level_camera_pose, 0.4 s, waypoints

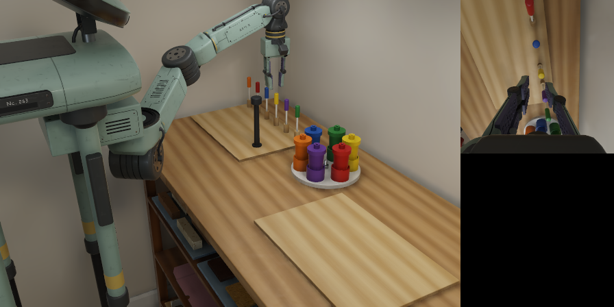R 129 573 1641, 0 100 0, 96 0 27, 30. Base. Camera 747, -2 45 89, 100 3 0
R532643660500600500596500527030 B500500500

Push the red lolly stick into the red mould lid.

R532643660500600500596500527031 B502529500
